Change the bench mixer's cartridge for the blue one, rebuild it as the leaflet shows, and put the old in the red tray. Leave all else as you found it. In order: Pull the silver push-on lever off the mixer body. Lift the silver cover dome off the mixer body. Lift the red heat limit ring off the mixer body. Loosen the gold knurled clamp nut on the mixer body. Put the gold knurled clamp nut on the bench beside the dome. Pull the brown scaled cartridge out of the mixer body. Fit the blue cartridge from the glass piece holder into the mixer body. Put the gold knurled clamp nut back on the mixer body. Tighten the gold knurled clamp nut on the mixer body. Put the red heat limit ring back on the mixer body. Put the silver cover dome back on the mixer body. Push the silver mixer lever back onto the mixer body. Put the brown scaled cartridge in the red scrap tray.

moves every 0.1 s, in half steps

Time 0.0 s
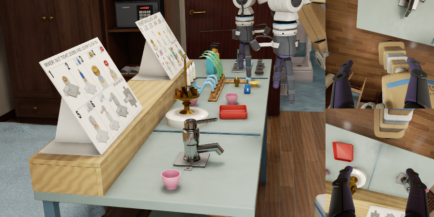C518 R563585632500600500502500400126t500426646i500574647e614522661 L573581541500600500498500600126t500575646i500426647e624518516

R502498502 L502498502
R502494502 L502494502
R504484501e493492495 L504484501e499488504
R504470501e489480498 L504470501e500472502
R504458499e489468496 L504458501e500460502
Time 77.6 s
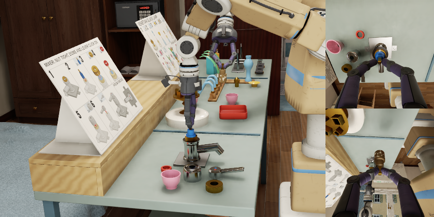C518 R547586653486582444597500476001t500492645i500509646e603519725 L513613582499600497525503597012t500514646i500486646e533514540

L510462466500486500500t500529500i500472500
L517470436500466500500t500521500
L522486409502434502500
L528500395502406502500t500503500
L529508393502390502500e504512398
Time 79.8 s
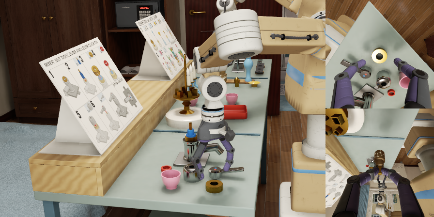C518 R547586653486582444597500476001t500492645i500509646e603519725 L526632533500600500414500449068t500542646i500458646e537535488

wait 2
Rt500529482i500454461 L502498500
hold
L502500500t500495500i500505500
L502514500
L502528498t500495500i500505500
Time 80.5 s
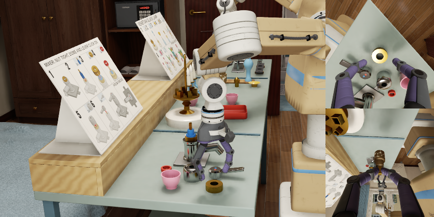C518 R547586653486582444597500476001t500491645i500509646e603518725 L526634533500600500414500449060t500538646i500462646e536535489

L504538497t500495500i500505500
L504538499t500495500i500505500e494538503
L502528500t500495500i500505500e497532496
L502516500t500495500i500505500
L502506500t500495500i500505500
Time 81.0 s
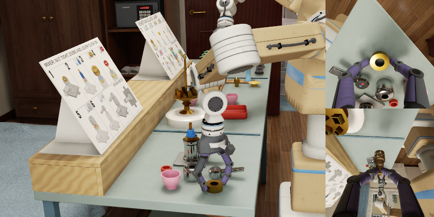C518 R547586653486582444597500476001t500491645i500509646e603518725 L526642533500600500414500449047t500531646i500468646e535542490

Lt500495500i500505500
Lt500501500i500505500
Lt500492498i500512497
L502498500t500482495i500525492
Lt500474491i500534487
L502494500i500533487
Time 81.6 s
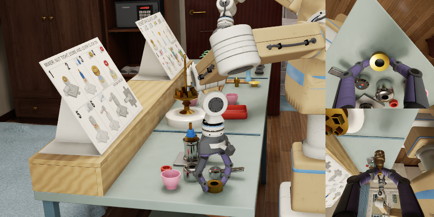C518 R547586653486582444597500476001t500491645i500509646e603518725 L526642533500600500414500449040t500528646i500472646e535543490

L502472500t500475491i500535486
L502446500
L502418500500494500500
L502402502500486500500
L500394510500474500500e513432502
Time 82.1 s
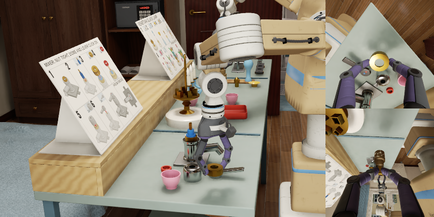C518 R547586653486582444597500476001t500491645i500509646e603518725 L526627533499600500417500445040t500528646i500471646e538534487

L498398521500460500500e509424517
L490408545500444498500e497428541
L486428566500432498500e488434565
L479448587500414498500e475450588
L477472596500402500500e468476593
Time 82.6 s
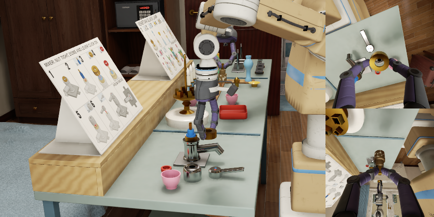C518 R547586653486582444597500476001t500491645i500509646e603518725 L523607546500600500456500410040t500528646i500471646e537517498

L476484602502388500500e467496598
L478490600502384500500e479490597
L478490600502386500500e486492602
L477492596500394502500e488506600
L481508583500408502500e487524584
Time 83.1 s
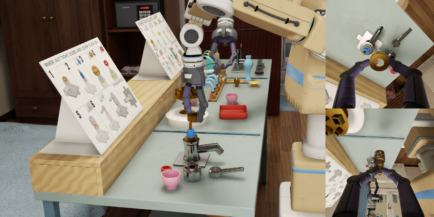C518 R547586653486582444597500476001t500491645i500509646e603518725 L516604573501600499552499414040t500528646i500471646e531516524

L486528566502420502500e488536567
L492546536502436502500
L498554511502450502500
L499548496502466502500
L501534494500480502500
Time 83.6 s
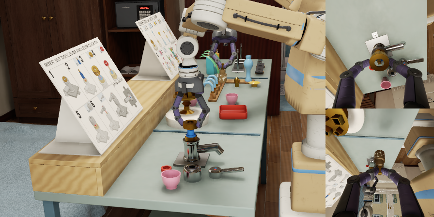C518 R547586653486582444597500476001t500491645i500509646e603519725 L513615582501600500588499453040t500528646i500471646e528526534

L501518496500490502500
hold
L502498498
hold
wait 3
L503498495
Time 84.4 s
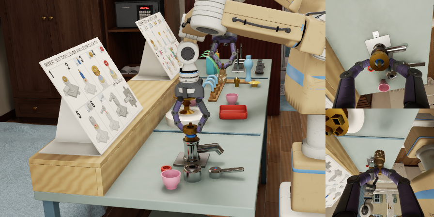C518 R547586653486582444597500476001t500491645i500509646e603519725 L513618582500600500590500457040t500528646i500471646e527527534

hold
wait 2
L502498498
L501502496504500499500
L501504496
L501506496
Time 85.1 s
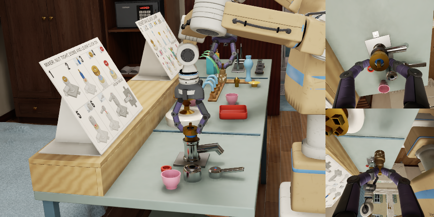C518 R547586653486582444597500476001t500491645i500509646e603519725 L513619581500600502590500457040t500528646i500471646e527528532

L502508498
L504510497
L504510497
L501512496
L501514496
